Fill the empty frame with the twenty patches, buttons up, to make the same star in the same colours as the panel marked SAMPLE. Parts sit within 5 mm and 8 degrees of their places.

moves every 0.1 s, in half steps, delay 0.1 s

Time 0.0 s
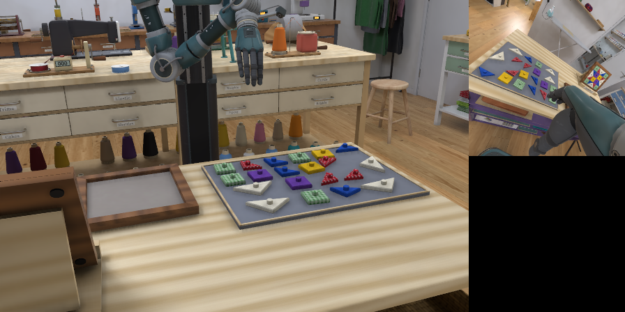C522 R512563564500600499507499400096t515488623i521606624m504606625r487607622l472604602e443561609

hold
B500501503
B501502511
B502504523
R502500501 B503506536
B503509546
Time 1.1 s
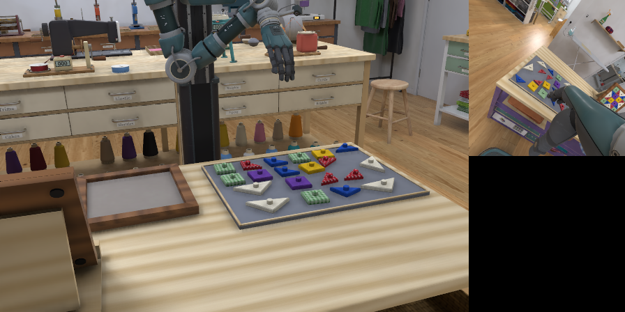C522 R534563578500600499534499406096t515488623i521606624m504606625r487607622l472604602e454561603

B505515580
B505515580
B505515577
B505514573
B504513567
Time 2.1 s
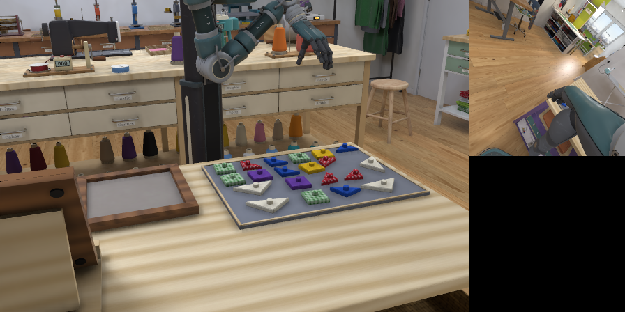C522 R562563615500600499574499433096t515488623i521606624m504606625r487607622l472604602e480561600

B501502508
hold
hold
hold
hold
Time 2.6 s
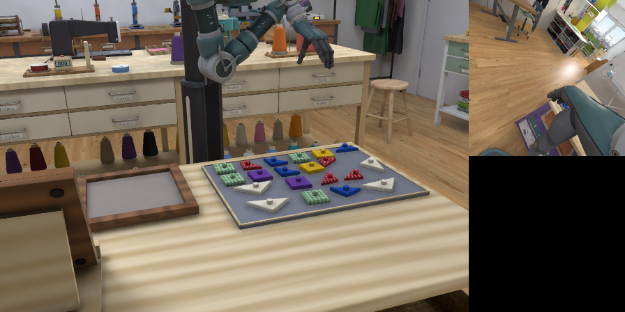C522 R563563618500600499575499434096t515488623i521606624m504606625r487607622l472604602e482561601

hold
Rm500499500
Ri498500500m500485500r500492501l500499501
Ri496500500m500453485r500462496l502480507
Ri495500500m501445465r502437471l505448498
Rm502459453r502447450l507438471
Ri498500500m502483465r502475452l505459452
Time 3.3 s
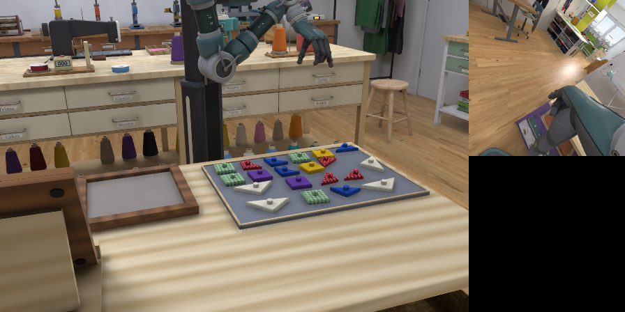C522 R563563618500600499575499434076t515488623i517605624m505553600r488552605l475565607e482561601

Rr501496473l502487464
Rm501499495l500500483
hold
R498502499m500500499r500500499l500501497
R496506489502502501500l501501499
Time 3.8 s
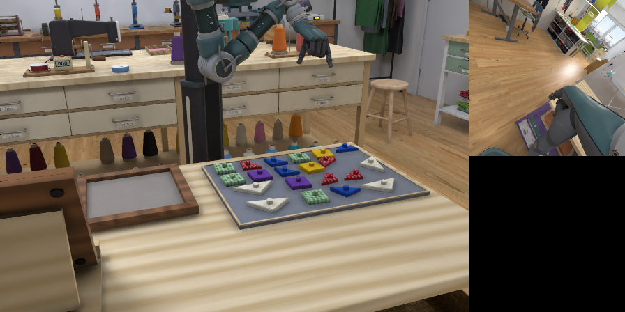C522 R563563618500600499576499434072t515488623i515605624m507544575r490540567l478538561e482561601

R492514473503508503500l501501499
R487526451506514507500
R477536429508518508500
R468540409509524508500
R458540392509528508500
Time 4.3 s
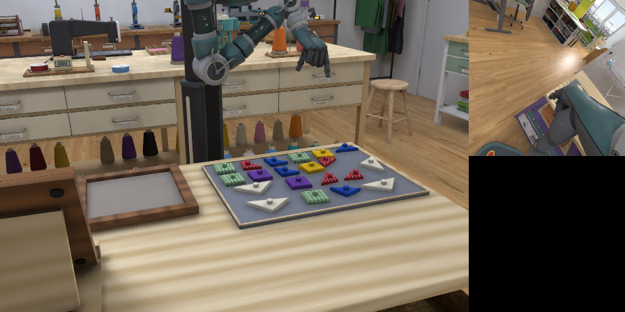C522 R559569605495600505568507427072t515488623i515605624m506544574r490540566l479539560e477562598

R449540377508532508500e447506457
R437536365504534506500e441504450
R426526359502536505500e437500450
R420514358498536504500e434494451
R417500361494534499500e434490451
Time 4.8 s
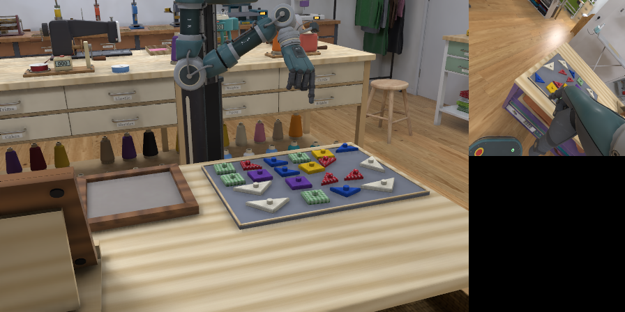C522 R542579570492599513541515410072t515488623i515606624m506544574r490540566l479539560e462563587

R414488366492532499500e435486454
R418476379488530497500e440484456
R425468393486526496500e445482461
R433464409486522496500e452482464
R444462428488518497500e459482469
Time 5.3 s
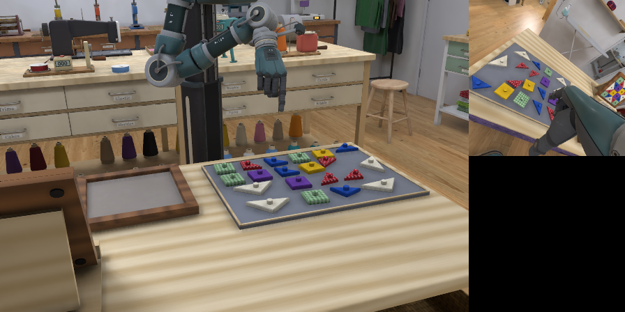C522 R521575536497600507516507401072t515488623i515606624m506544574r490540566l479539560e446559575

R457466444488512497500e467484475
R471474461492508499500e475488482
R483486479495504498500e486492492
R493494495498502499500e493496497
hold
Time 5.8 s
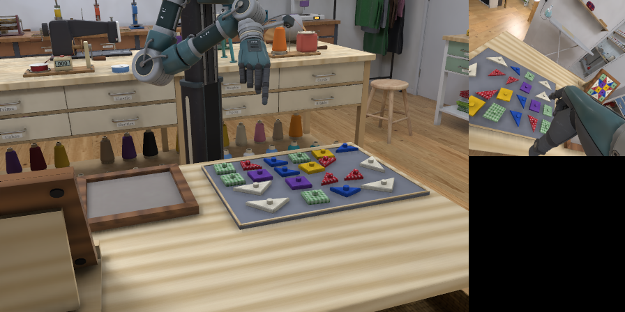C522 R512568524500600500507500400072t515488623i515606624m506544574r490540566l479539560e438556569

hold
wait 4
R500498504
hold
hold
R501500503
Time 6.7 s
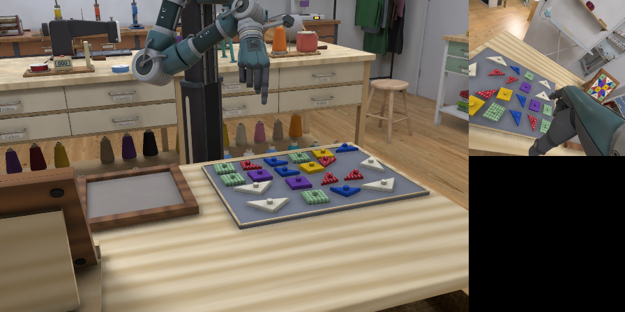C522 R512568524500600500507500400072t515488623i515606624m506544574r490540566l479539560e438556569

Rt500503501i500498501
R497504497t500508502i500492502
R494508489497500501500t500511501i500488501
R487514479t500512500i500489500
R484518471t500510500i500493499
R482522466t500511500i500492500
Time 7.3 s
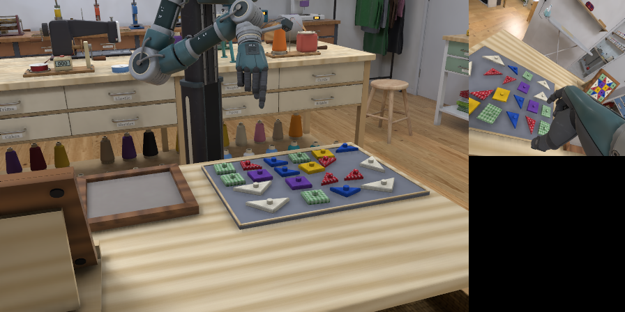C522 R510571521499600500507500400051t515501624i516591626m506544574r490540566l479539560e436555569

R482522466t500513500i500488500
R482522466t500511500i500489500
R482522466t500510500i500490500
R481522468t500509500i500488500e476486494
R480522465t500509500e477486492
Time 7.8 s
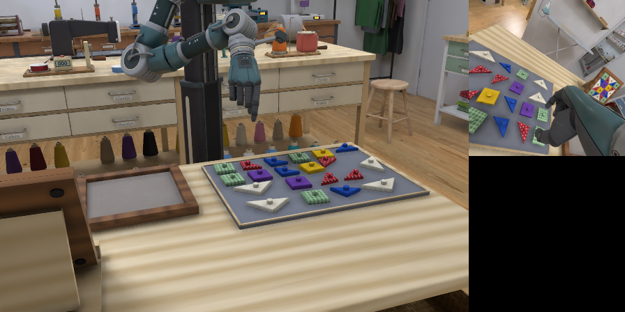C522 R505577511499600500507500400028t515517625i516576626m506544574r490540566l479539560e431552568

R480524465t500508500e481488494
R482524466t500504500e483490495
R482522466t500501499i500497499e485490494
R482522466t500505498i500492498m500500499r500500498l500500499e487492494
R482522466498502499500t499501500i499500500m499500500r500500499e488492493
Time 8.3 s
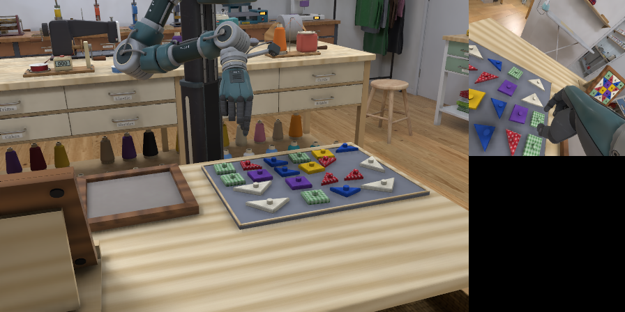C522 R500584501499600500507500400015t515526624i516567625m506544574r490540566l479539560e427549566

R481522468m500500501r500500501e490492493
R482520470t500498501m500500501r500500501l500500501
R485522474i500501500
R491522481
R492522488
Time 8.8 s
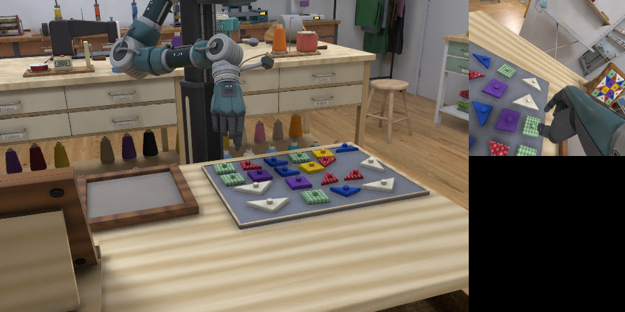C522 R495590493499600500506500400014t515526624i515567625m506544575r490540566l479539560e425548564

R496520494
R498518499
R502512501
R501508503
R501504503
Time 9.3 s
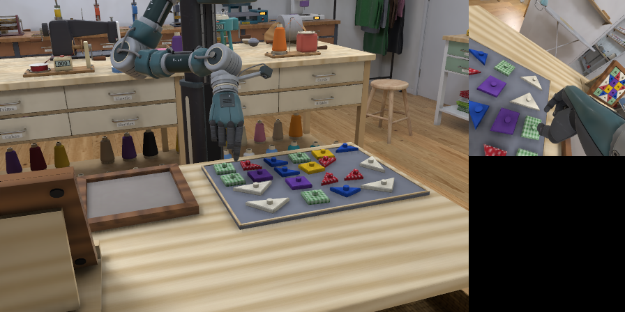C522 R494595491499600499506499400014t515526624i515567625m506544575r490540566l479539560e425548565

hold
hold
R499500502
R499504502
R498506504
R498508505
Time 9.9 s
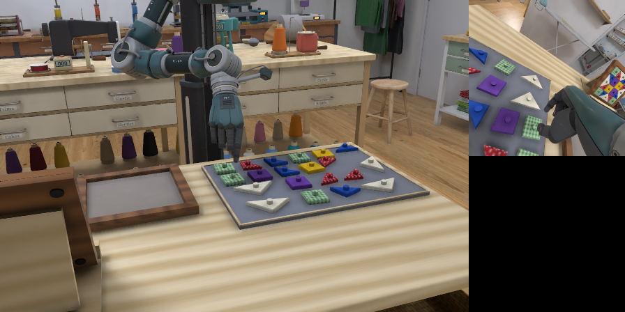C522 R494596492500600499506499400014t515526624i515567625m506544575r490540566l479539560e425548565

R498510505
R498510505
R498510504
R498510504
R498510505
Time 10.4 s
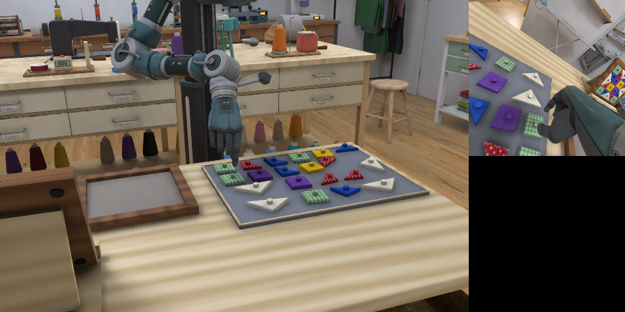C522 R494599492499600499506499400014t515526624i515567625m506544575r490540566l479539560e425549567

R496510505
R497510503
R498510504
R498510505
R498510505
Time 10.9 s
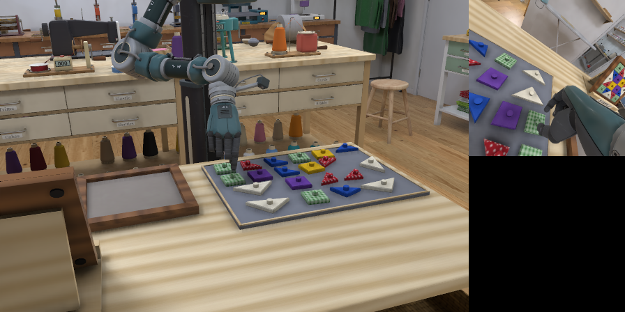C522 R493602493499600499507499400014t515526624i515567625m506544575r490540566l479539560e425549568

R498510504
R498510504
R499510502
R499510502
R501510503
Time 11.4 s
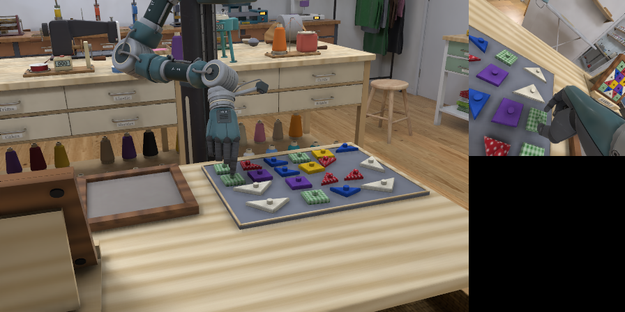C522 R492605493499600499507499400014t515526624i515567625m506544575r490540566l479539560e425549569

R501510503
R502510501
R500510500
R500510500
R499510502
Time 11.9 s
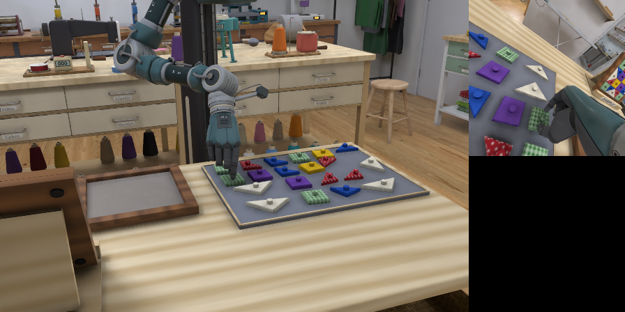C522 R492608493499600499507500400014t515526624i515567625m506544575r490540566l479539560e426550570

R501510503
R499498502
R499498502
hold
hold
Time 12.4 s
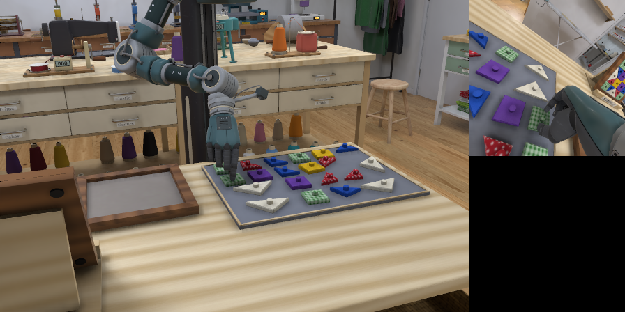C522 R492608493499600500507500400014t515526624i515567625m506544575r490540566l479539560e426550570

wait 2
Rt500504500i500498500
R501500503t500505500i500496500
Rt500505500
Rt500505500i500496500
Rt500505500i500496500
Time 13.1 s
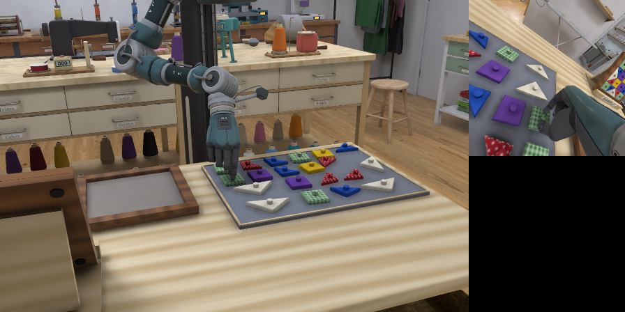C522 R492608494499600499507499400008t515531625i515564625m506544575r490540566l479539560e426550570

Rt500505500i500496500
Rt500505500i500495500
Rt500501499i501495500
R500502500t500502499i500498500
Rt501508498i501495498m500500499r500500499l500500499
Rt501514496i501491496m500500497r500500497l500500497
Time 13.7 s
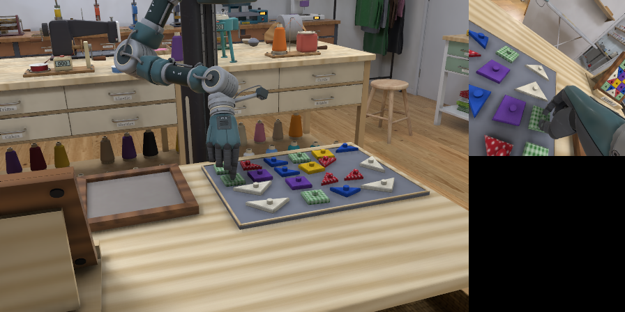C522 R492608494499600499507499400003t515533625i516558626m506544575r490540566l479539560e426550570

Rt501518494i502487495l501500497
Rm500500497r500500497
R502496501501500498500t501515495m500500497r500500497l501501498
R502490501m500500497l501500498
R501482503m500500497r500500497l500500498
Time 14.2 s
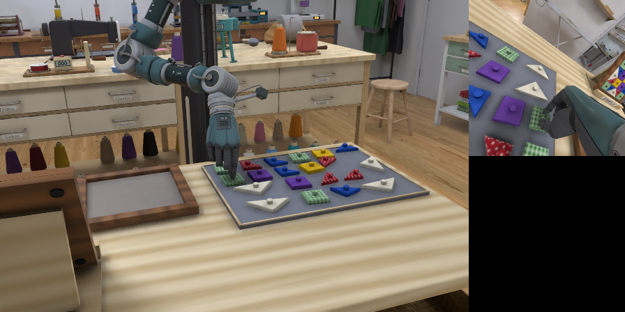C522 R492608493500600500507500400000t515536624i516558625m506544570r490540562l479540556e426550570

R495474502m500500497r500500497l500500498
R476470494
R451472487m500500497r500501497l500501498
R418476484
R395480487m500500497l500501498
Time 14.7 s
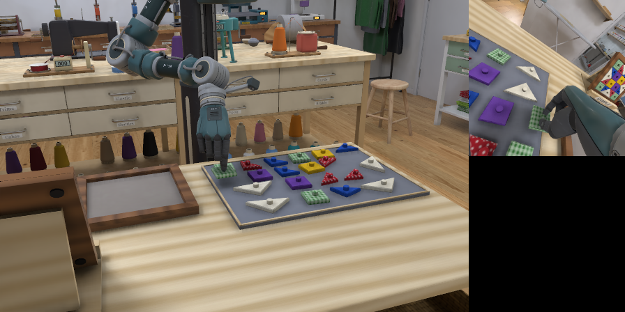C522 R485602491500600500506500400000t515536624i516558625m506544566r490540558l478541553e421547569

R385488502e424438528
R389498519500502500500t502514495m500501498r500501499l500501499e431440542
R400506533e444446552
R418508538e459456554
R439510534r499502499e472466544
